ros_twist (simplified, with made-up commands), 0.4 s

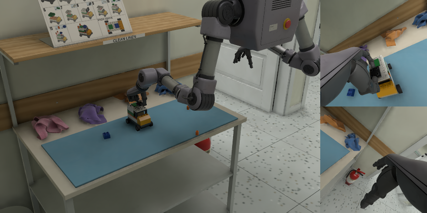R 329 -313 239, 0 0 -100, 100 0 0, 96, tips 15 -12 123, 26 105 124, 5 106 125, -16 106 122, -40 102 103. L 436 345 136, 2 -11 -99, -99 -15 0, 15, tips 15 -25 109, 23 -65 110, 5 -45 63, -12 -43 56, -28 -40 51. Base. Camera -940 1239 935, 72 -54 -44, -60 -80 -1

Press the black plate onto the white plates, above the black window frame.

right_twist: {linear: {x: 0.000, y: 0.000, z: 0.000}, angular: {x: 0.00, y: 0.00, z: 0.00}}
right_gripper: {position: 0.096}
right_thumb: {thumb_x: 0.000, thumb_y: 0.000, thumb_z: 0.000}
right_index: {index_x: 0.000, index_y: 0.000, index_z: 0.000}
right_middle: {middle_x: 0.000, middle_y: 0.000, middle_z: 0.000}
right_ring: {ring_x: 0.000, ring_y: 0.000, ring_z: 0.000}
right_little: {little_x: 0.000, little_y: 0.000, little_z: 0.000}
left_twist: {linear: {x: 0.000, y: 0.000, z: 0.000}, angular: {x: 0.00, y: 0.00, z: 0.00}}
left_gripper: {position: 0.000}
left_thumb: {thumb_x: 0.000, thumb_y: 0.000, thumb_z: 0.000}
left_index: {index_x: 0.000, index_y: 0.000, index_z: 0.000}
left_middle: {middle_x: 0.000, middle_y: 0.000, middle_z: 0.000}
left_ring: {ring_x: 0.000, ring_y: 0.000, ring_z: 0.000}
left_little: {little_x: 0.000, little_y: 0.000, little_z: 0.000}
cmd_vel: {linear: {x: 0.001, y: 0.006}, angular: {z: 0.000}}
